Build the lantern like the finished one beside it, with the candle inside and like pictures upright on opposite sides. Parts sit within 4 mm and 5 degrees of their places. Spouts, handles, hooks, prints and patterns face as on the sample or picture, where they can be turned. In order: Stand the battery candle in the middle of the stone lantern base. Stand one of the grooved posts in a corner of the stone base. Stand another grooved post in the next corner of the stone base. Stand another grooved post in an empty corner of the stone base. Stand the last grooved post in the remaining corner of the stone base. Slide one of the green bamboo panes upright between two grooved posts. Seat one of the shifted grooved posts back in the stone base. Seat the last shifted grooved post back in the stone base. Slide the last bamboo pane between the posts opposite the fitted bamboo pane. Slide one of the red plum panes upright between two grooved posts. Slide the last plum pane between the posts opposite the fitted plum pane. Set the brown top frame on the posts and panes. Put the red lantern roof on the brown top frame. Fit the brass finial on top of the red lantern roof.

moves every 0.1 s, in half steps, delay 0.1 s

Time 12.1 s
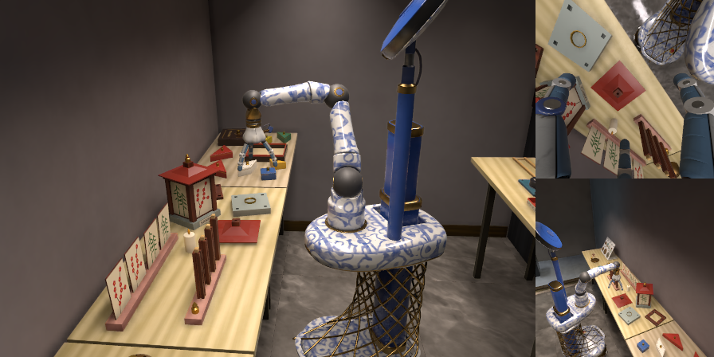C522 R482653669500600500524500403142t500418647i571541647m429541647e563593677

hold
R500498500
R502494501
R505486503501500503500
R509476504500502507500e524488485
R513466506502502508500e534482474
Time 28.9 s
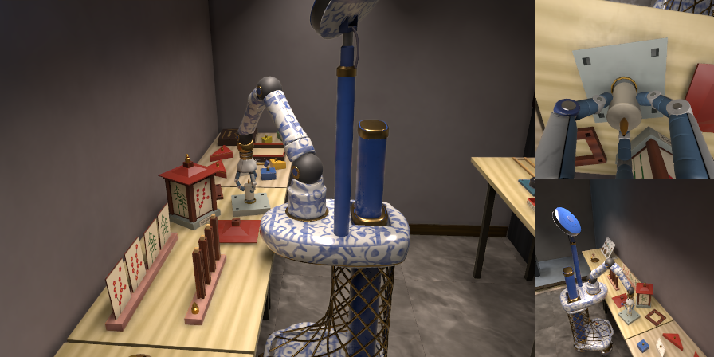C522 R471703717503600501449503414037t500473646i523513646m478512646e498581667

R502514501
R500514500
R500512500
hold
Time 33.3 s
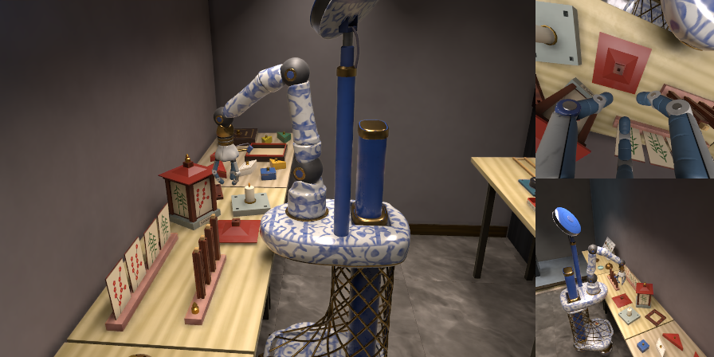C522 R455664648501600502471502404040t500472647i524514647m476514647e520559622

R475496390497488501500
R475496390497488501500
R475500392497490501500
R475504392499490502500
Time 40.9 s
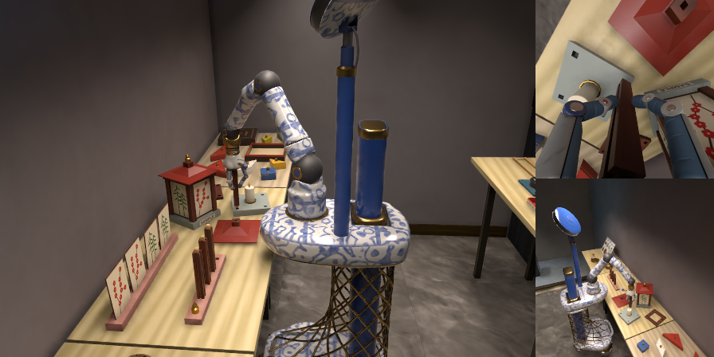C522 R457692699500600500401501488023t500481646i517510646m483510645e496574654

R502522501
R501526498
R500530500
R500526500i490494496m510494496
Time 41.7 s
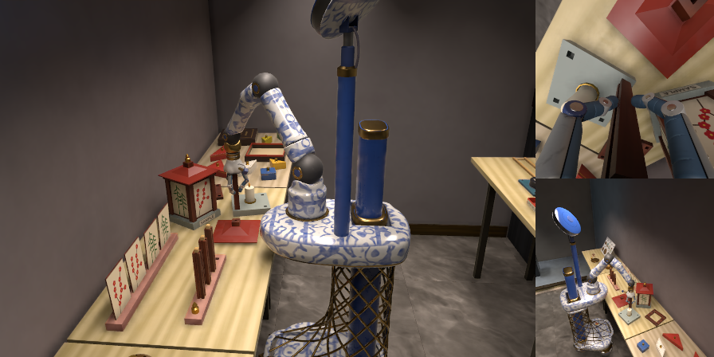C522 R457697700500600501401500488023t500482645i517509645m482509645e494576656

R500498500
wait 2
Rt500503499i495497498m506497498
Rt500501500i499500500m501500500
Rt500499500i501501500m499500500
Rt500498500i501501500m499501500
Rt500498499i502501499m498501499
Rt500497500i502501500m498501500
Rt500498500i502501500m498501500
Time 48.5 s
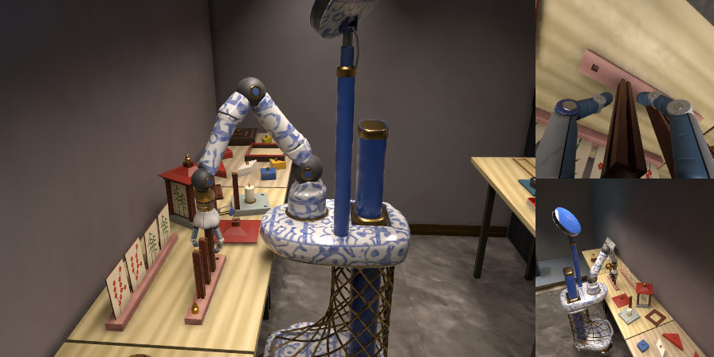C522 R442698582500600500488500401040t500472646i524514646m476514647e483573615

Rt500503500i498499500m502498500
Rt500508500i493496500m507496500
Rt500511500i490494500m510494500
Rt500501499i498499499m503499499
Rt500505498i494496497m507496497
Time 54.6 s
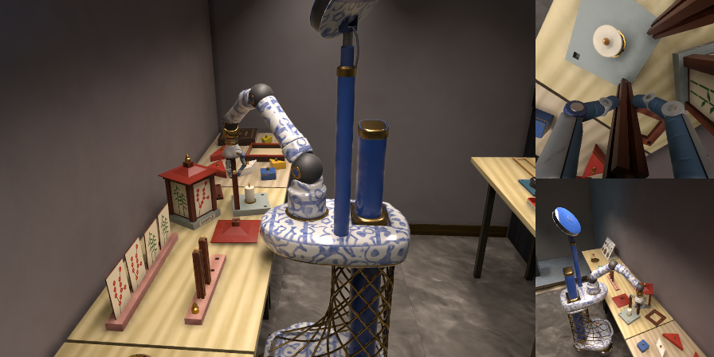C522 R454691731501600500401501490023t500482645i518511646m483510646e490588670

R501522498
R500522500
R500526500
R500530500i488496495m512496495
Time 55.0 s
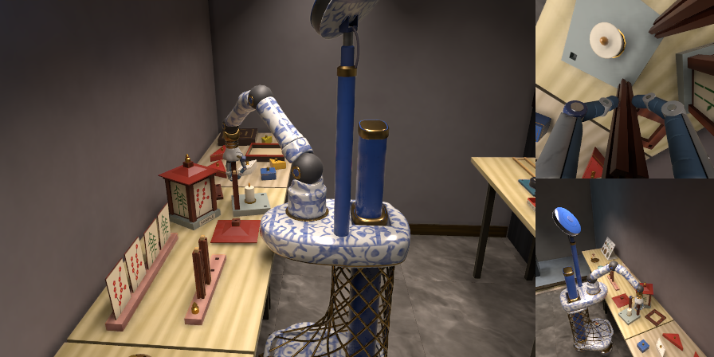C522 R454695731500600501400501490022t500482645i517510645m484510646e489590671

hold
hold
R501506498t500506498i489494496m511493495
R501498498
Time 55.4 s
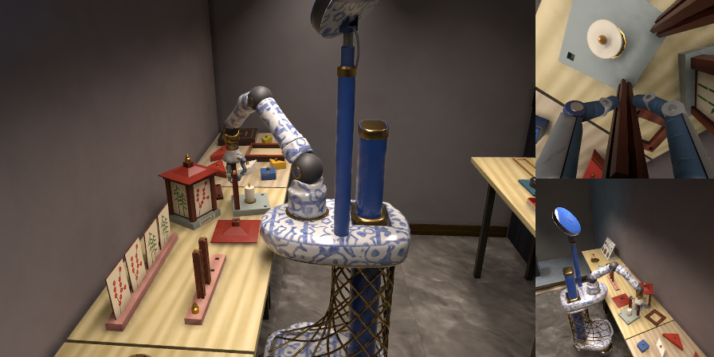C522 R454697731500600501400501490022t500482645i518510645m484510645e489591672

R500496500
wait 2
Rt500505498i492496496m509496496
Rt500502499i497499499m503499499
Rt500499500i501500500m499500500
Rt500499500i501501500m499501500
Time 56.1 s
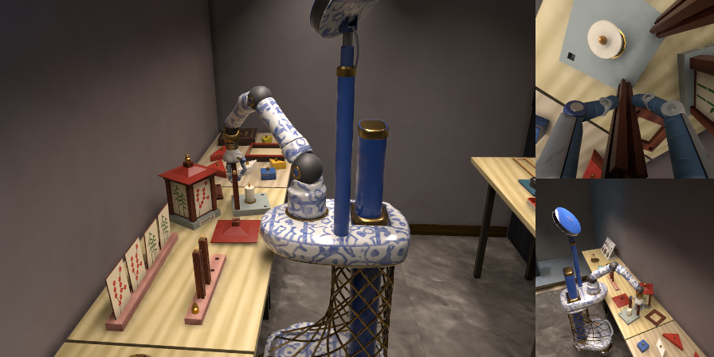C522 R454696731501600500400501490024t500481646i519510646m482510646e489591671

Rt500498500i501501500m499501500
Rt500498500i502501500m498501500
Rt500496500i503502500m497502500
Rt500497500
Rt500497500m498502500
Rt500497500m498501500
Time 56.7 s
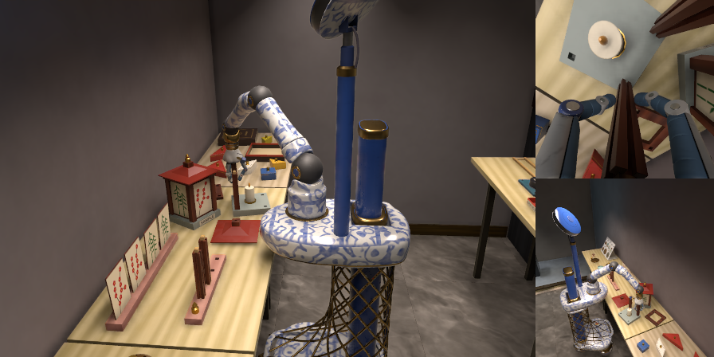C522 R454696731501600500400501490034t500476646i522512646m478512646e489591671

Rt500498501
Rt500498501i500501500m499501500
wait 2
R500476500
R500448500
R498420499
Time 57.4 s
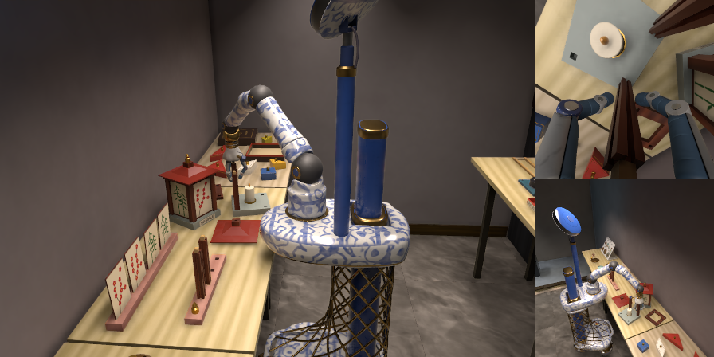C522 R454692731501600500400501490037t500474647i522513646m477513646e490590671

R499404497500498500500
R499398487500496500500
R498406470498494499500t500498500i502501500m498501500
R495432439498486499500
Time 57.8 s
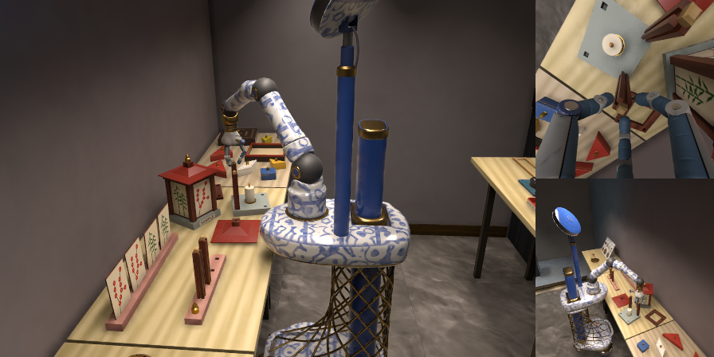C522 R454672729500600501401500488037t500474647i522513646m477513646e494582665

R493462409500478500500t500499500
R491480394500476500500
R492488389498476499500
R492494389498474499500
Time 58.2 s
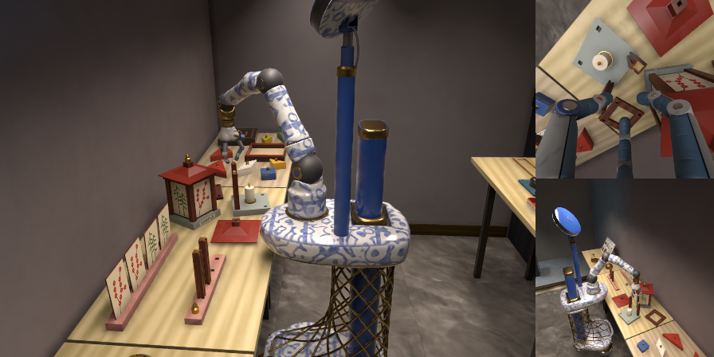C522 R452664710500600501404500473040t500472647i524514646m475514646e499572652

R492496392498474499500
R491498391498474499500
R492498389498476499500
R492498389498476499500
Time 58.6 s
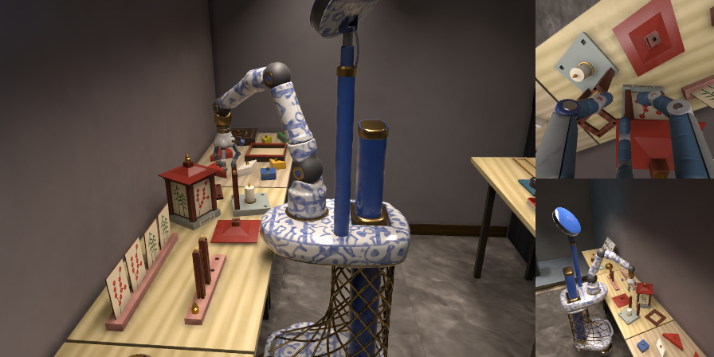C522 R450663686500600501411501455040t500472647i524514646m475514646e505565639

R491498391498474499500
R492498392498474499500
R491498391497474501500
R491496391497476501500
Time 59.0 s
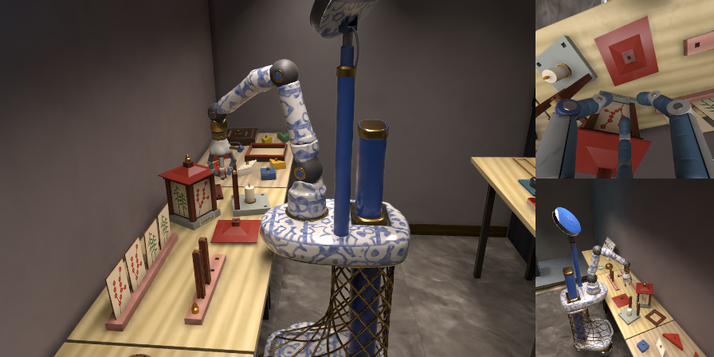C522 R448663662500600502421501439040t500472647i524514646m475514646e511561629

R492496392498476499500
R491498391498474499500
R491498391497474501500
R492498392497476501500
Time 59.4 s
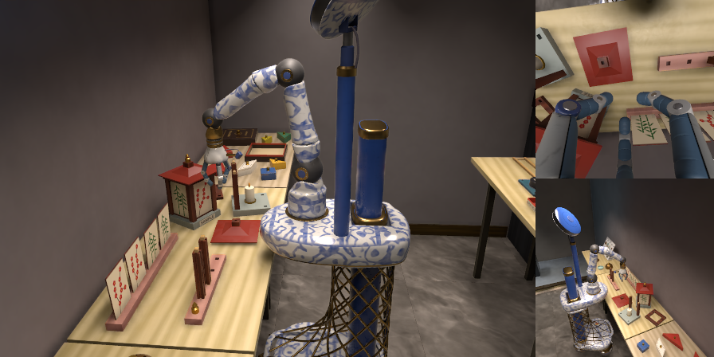C522 R446662638500600501434501425040t500472647i524514646m475514646e515560623

R492498392498476499500
R491498391498474499500
R491498391497474501500
R491498391497476501500
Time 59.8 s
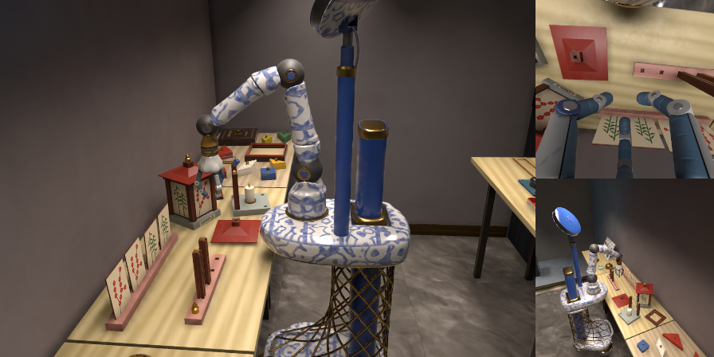C522 R444662614500600501449501414040t500472647i524514646m475514646e515560619

R491498391499476502500
R489500390499474502500
R491500391498474499500
R491502394498476499500
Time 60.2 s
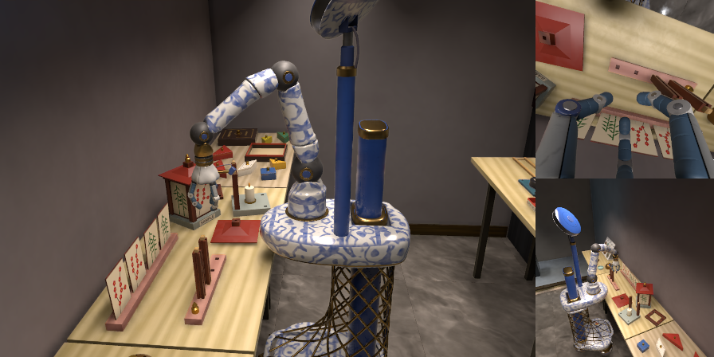C522 R442662590499600502466501406040t500472647i524514646m475514646e510561617

R491506394497476501500
R492514404497478501500
R494522419499480502500
R497528450499488502500
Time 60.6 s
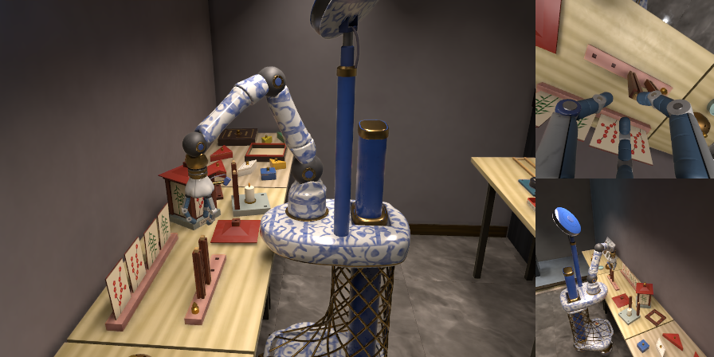C522 R440664568500600501483501401040t500472647i524514646m475514646e499564612

R500530478
R499524494498498499500
R498512499
hold
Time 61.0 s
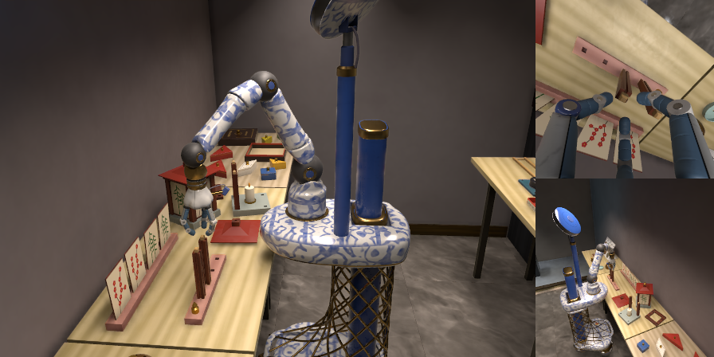C522 R439670563500600501487501401040t500472647i524514646m475514646e493567610

R502500501499500502500
hold
hold
hold
R500524500
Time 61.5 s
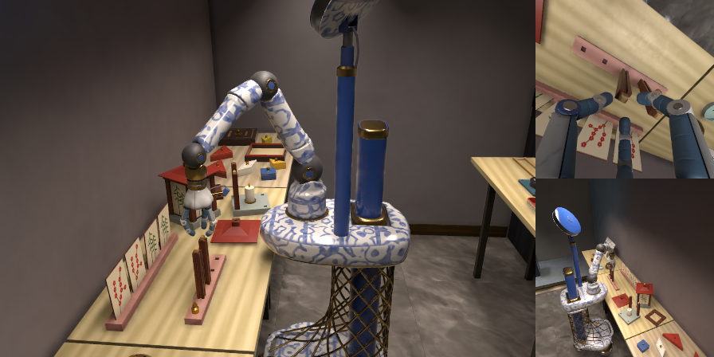C522 R440670563499600500487500401040t500472647i524514646m475514646e493567610

R499550502
R497570501
R500580500
R500580500
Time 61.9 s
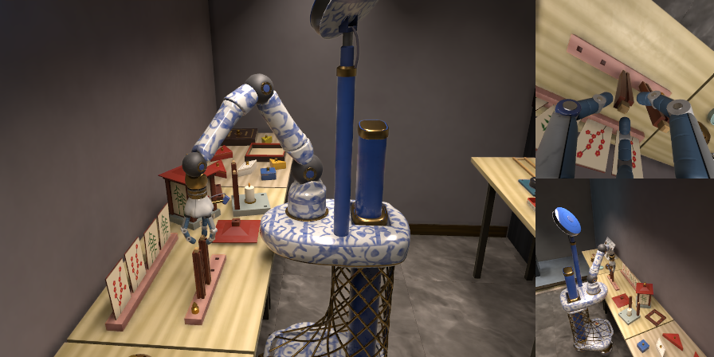C522 R439679563500600501487500401040t500472647i524514646m475514646e488570608

R499572502
R499556502
R502540501
R502520501
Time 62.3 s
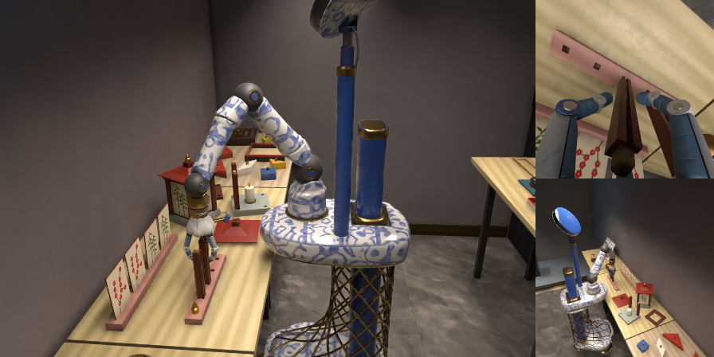C522 R439695564500600501487500401040t500472647i524514646m475514646e480575605

hold
hold
R500498500t500503500i498499500m502499500
Rt500509500i493496500m507496500
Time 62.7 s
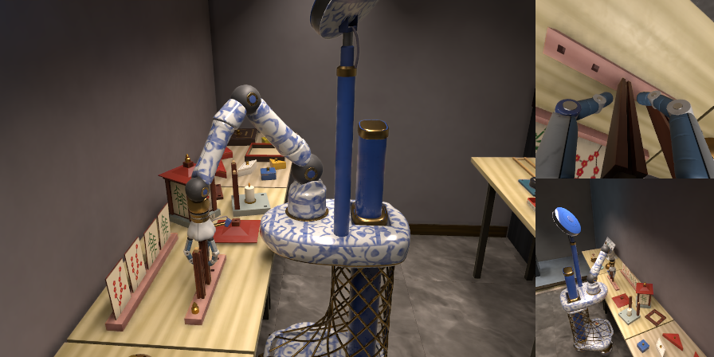C522 R439698564499600500487500401040t500472647i524514646m475514646e479577604

Rt500511500i490494500m510494500
Rt500502499i498499499m502499499
Rt500504498i494497497m506496497
Rt500507496i490495495m510495495
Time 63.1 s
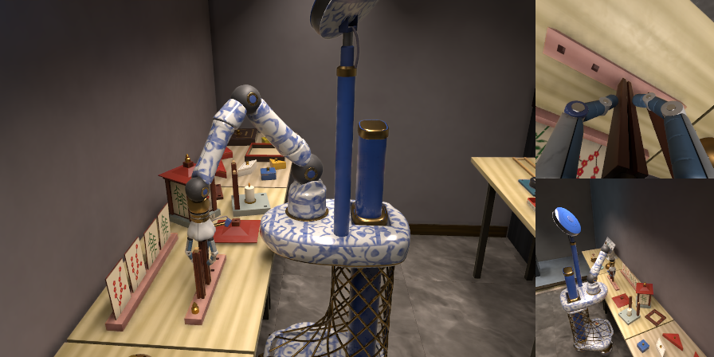C522 R439698564499600500487500401026t500480647i519511647m481511647e479576604

Rt500509497i489493495m512493495
Rt500508497
Rt500507497m510495495
Ri489495495
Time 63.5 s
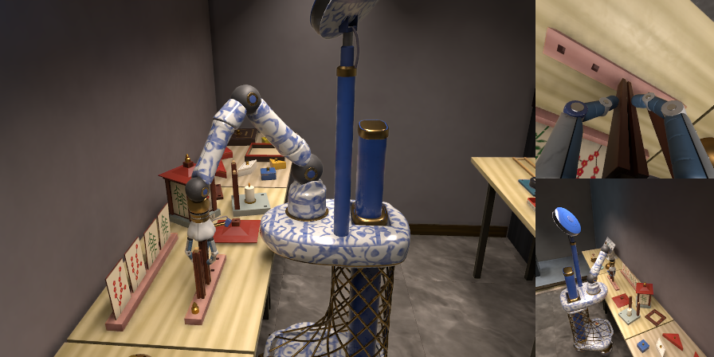C522 R439698564499600500487500401023t500482646i518509645m483509645e479576604

hold
R500496500
R500478500
R501460503
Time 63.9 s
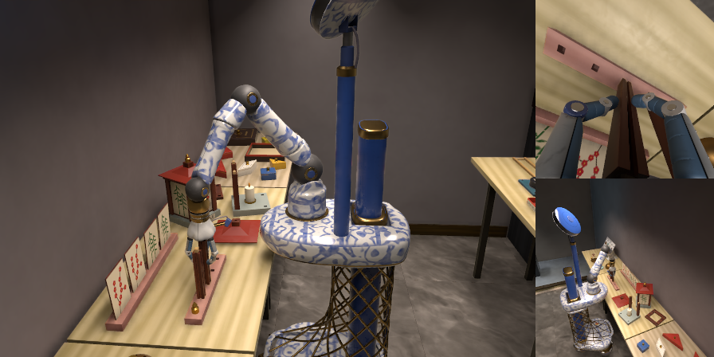C522 R439697564499600500487500401022t500482645i518510645m483509645e479576604

R510450518500504500500
R520448539500510500500
R531458569500516500500
R543470588501520498500
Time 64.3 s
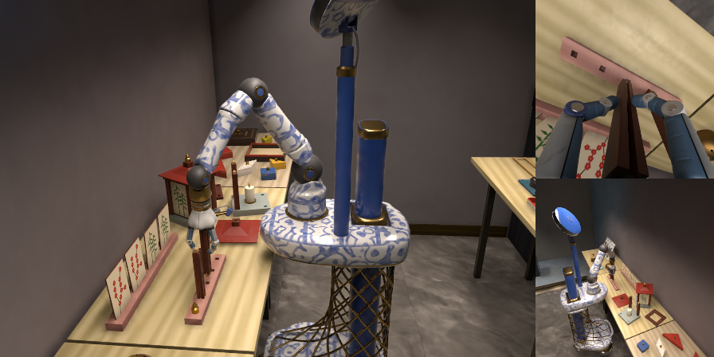C522 R441688568499600500484500401022t500482645i518510645m483509645e487571609

R545480595501522498500
R546484597500522500500
R545486599501522498500
R544486601501524498500
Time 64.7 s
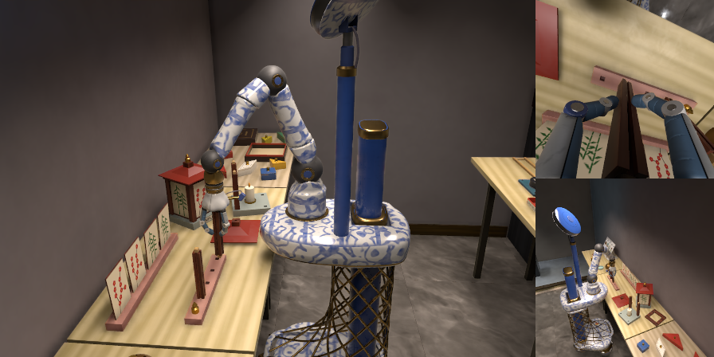C522 R451683587499600500469500405022t500482645i518510645m483509645e502563616

R541486601501524498500
R539486600501524498500
R536486601501522498500
R534486601501522498500i489496495m510496496
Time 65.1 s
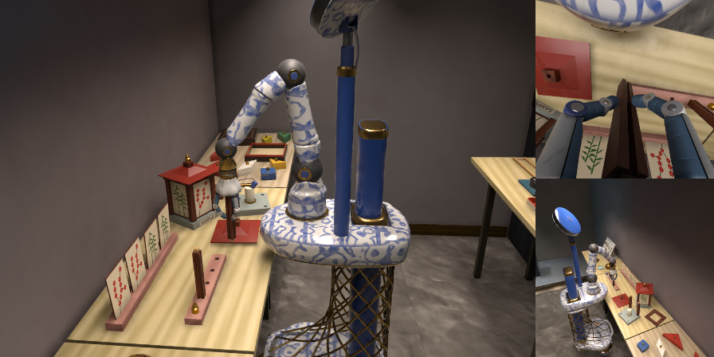C522 R460680609499600500452499412022t500482645i518510645m483509645e518559618

R530486604501522498500
R527486604503524499500
R526486606503524499500
R523486606501522498500
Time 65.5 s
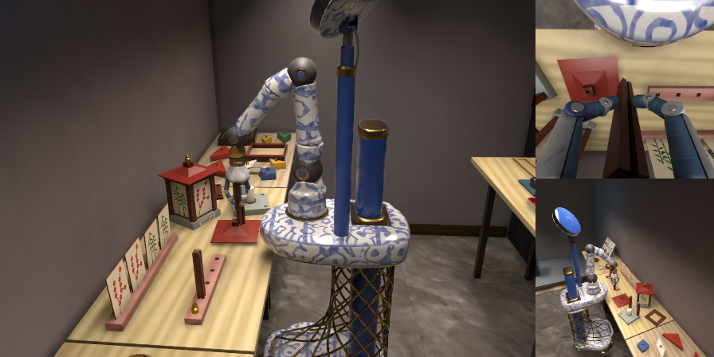C522 R467677631499600499438499421023t500482645i517510645m483510646e526559618

R520486607501522498500
R518486608503524499500
R518484608503524499500
R517486609503522499500i489495495m511496495
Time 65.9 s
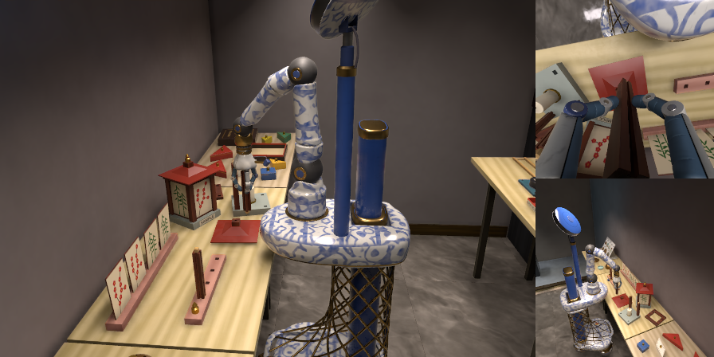C522 R472674654499600499426499433023t500482645i517510645m483510646e525559621

R515486611503522499500
R515486611501522498500
R517486609501522498500
R515488611503524499500
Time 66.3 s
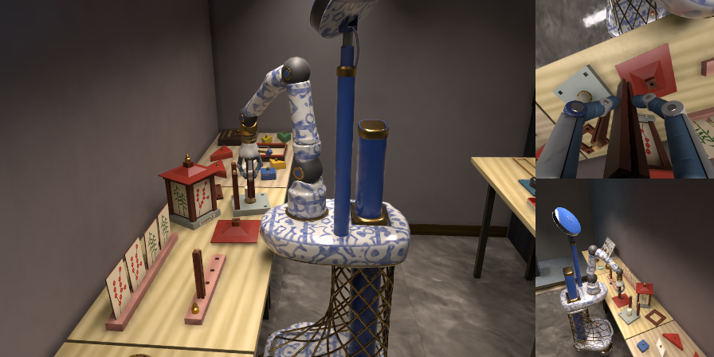C522 R476670677499600499415499447023t500482645i517510645m483510646e520560628

R518488610504524498500
R518486610503522499500
R517490609503522499500
R517496609501524498500
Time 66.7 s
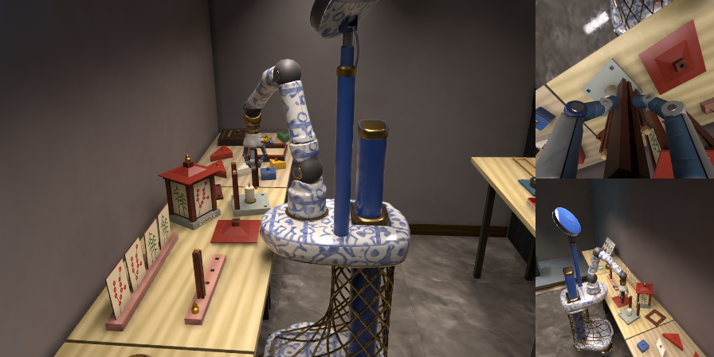C522 R480668700499600499408499462023t500482645i517510645m483510646e513563639

R516508606501524498500e476534573
R515520601503522499500
R515536586502518501500
R508552568502514501500
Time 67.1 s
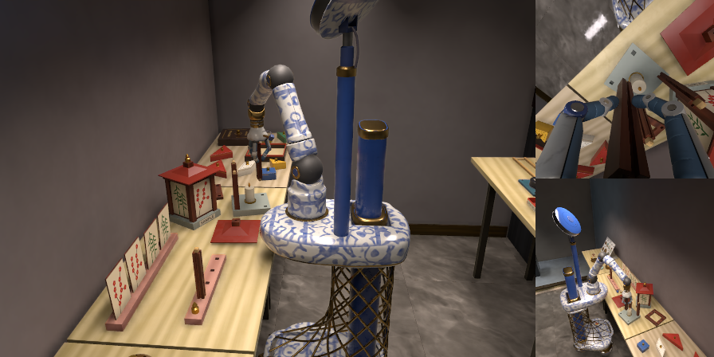C522 R484669723500600499402500479023t500482645i517510645m483510646e507570654

R505568547503510499500
R505574529503506499500
R500562514t500506498m512497495
R498546503
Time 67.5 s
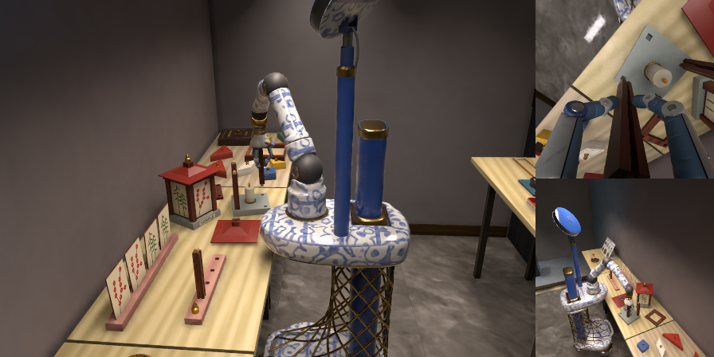C522 R486683734500600500401500486023t500482645i517510645m483510646e503578666

R498526499
R500512500
hold
hold
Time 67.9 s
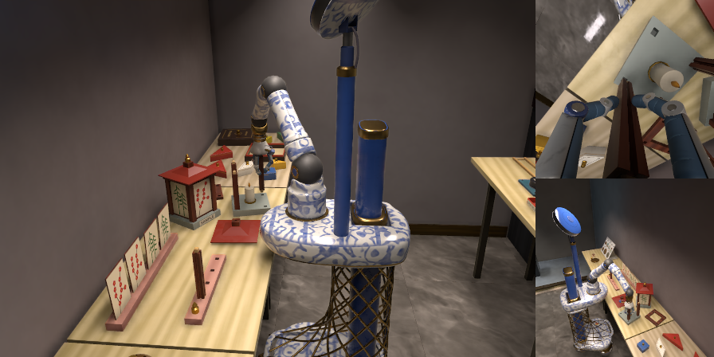C522 R486689735500600500401500486023t500483646i518510645m483511646e502581669

R500500500
hold
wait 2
R501506498500504500500
R504512498500506500500
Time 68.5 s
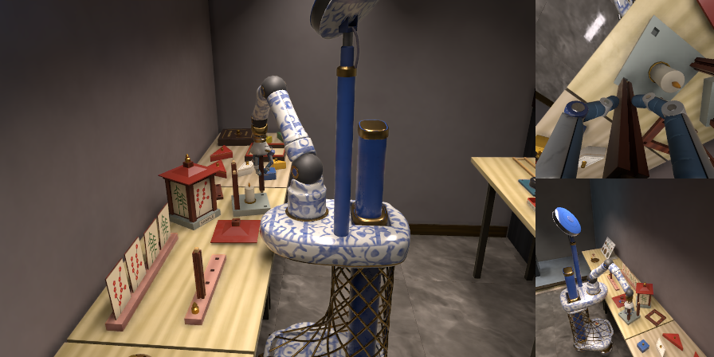C522 R486690735500600500401500486023t500483646i518510645m483511646e502581669

R503518499i488496495m511495495
R501520498
R500522500
R500522500
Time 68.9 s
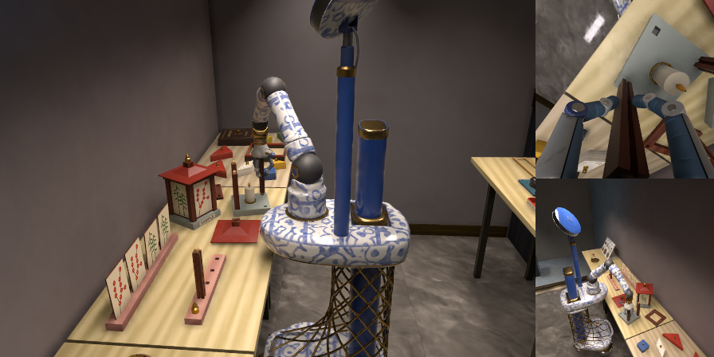C522 R486693735500600500401500489023t500483646i517510645m483510646e502583671

R500528500
R500530500
R500526500
R500516500
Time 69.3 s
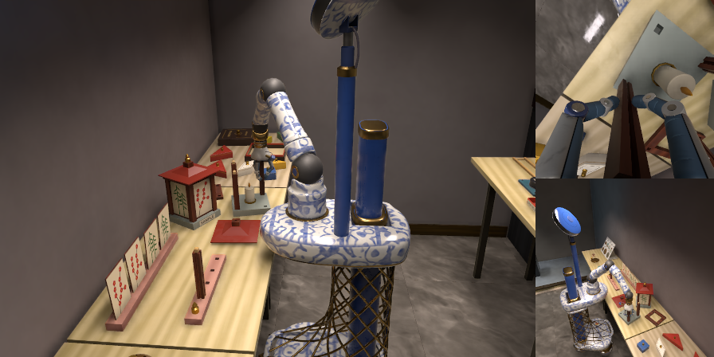C522 R486696735500600500401500489022t500483645i517510645m483510645e501584672

R500506500t500506497i490494496m510495496
R500498500
R500496500
hold
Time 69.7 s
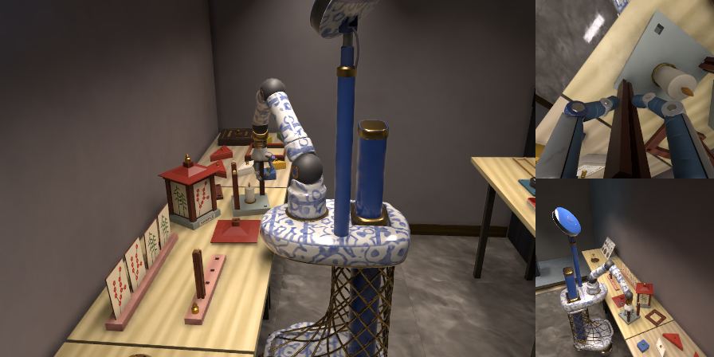C522 R486696735500600500401500489022t500483645i517510645m483509645e501584672

hold
Rt500503499i495497498m505498498
Rt500501500i499500500m501500500
Rt500499500i501500500m499500500
R501500498t500498500i501501500m499501500
Rt500498499i502501499m498501499
Rt500497500i502501500m498501500
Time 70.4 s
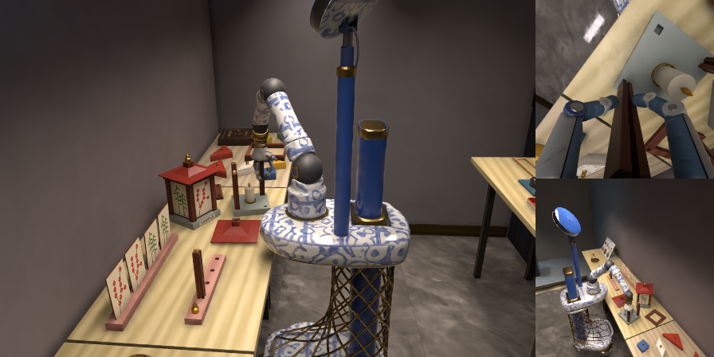C522 R486696735500600500401500489026t500481646i519510646m481510646e501584672

Rt500497500i503502500m497502500
Rt500496500i501501500
Rt500496500i501501500
Rt500497501i501501501
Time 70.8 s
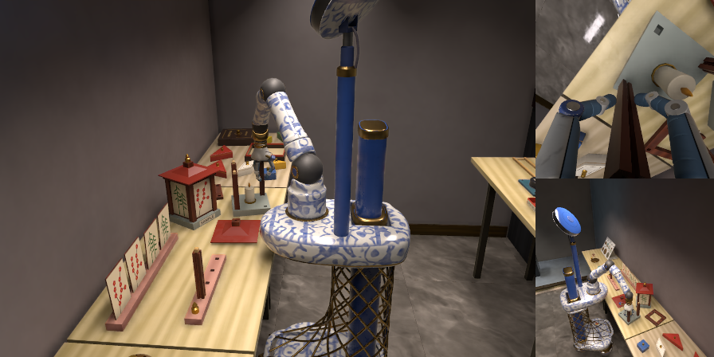C522 R486696735500600500401500489032t500477645i521512646m478512646e501584672

Rt500498501m499501501
hold
Rt500499500i501501500
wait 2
R500476500
R499450502
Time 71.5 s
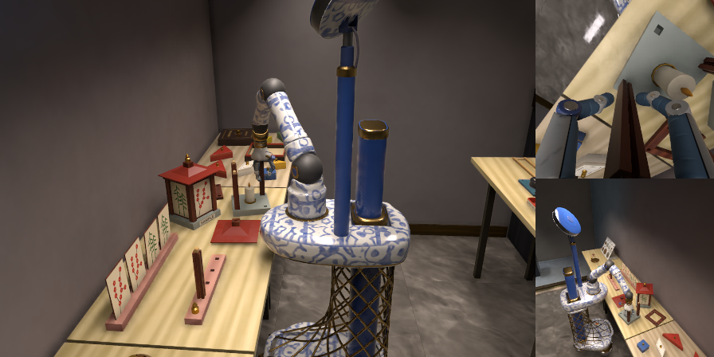C522 R486696735500600500401500489037t500474646i523513646m477513647e501584672

R498424499
R499406497
R497398491
R488406478
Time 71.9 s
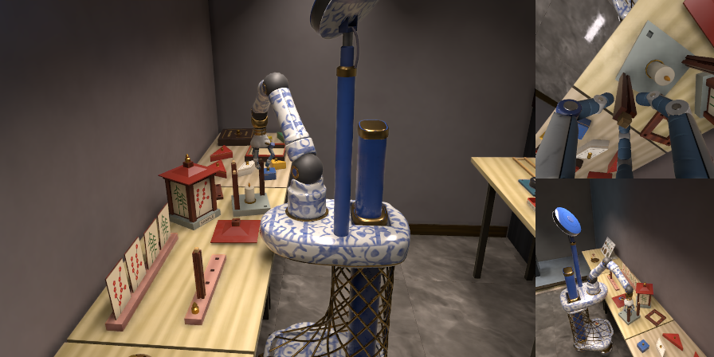C522 R486678734500600501401500489037t500474646i523513646m477513647e504578666

R475432447500502500500
R464460421500504500500
R457478405
R455488401498504499500
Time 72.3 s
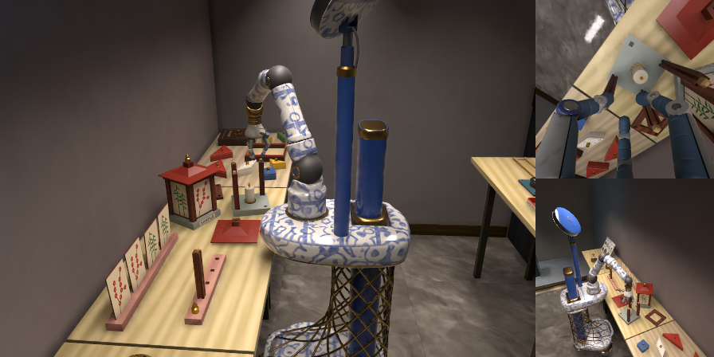C522 R480665721500600501400500491037t500474646i523513646m477513647e507569653

R457494402
R457496402498504499500
R455498401
R455498401497504501500
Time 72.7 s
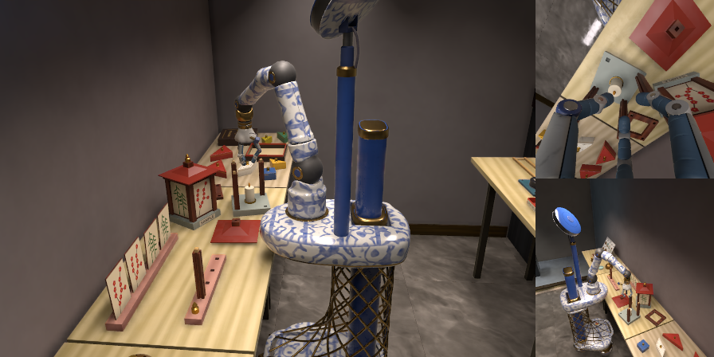C522 R470664700500600502400500494037t500474646i523513646m477513647e510564640

R457498402497504501500
R457498402
R455498401497504501500
R455498401
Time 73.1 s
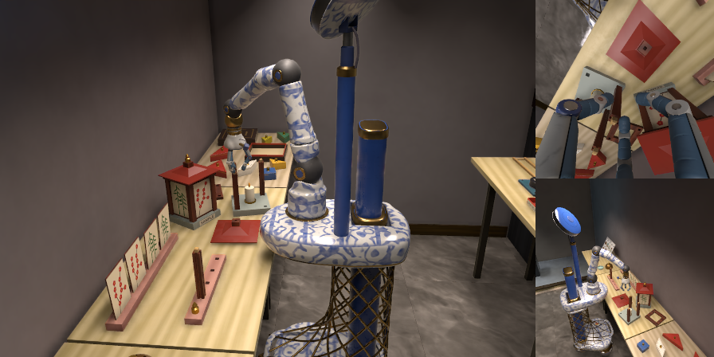C522 R461663679500600501400500496037t500474646i523513646m477513647e513561631

R457498402498504499500
R456498404
R456498404499504502500
R457498402
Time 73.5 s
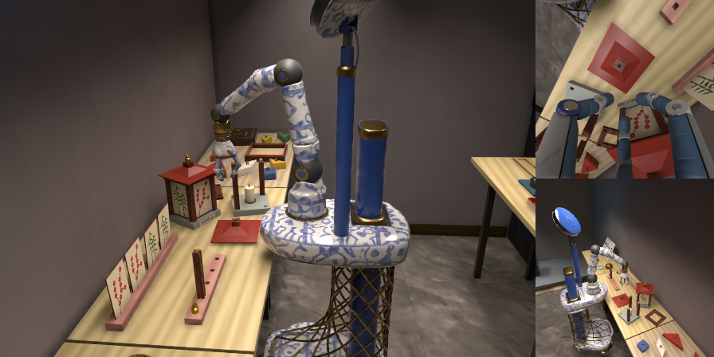C522 R451663657501600501400501499037t500474646i523513646m477513647e514560626

R460498401497504501500
R462498401
R466498399497502501500
R469498398499504502500t500498500i501501500m499501500
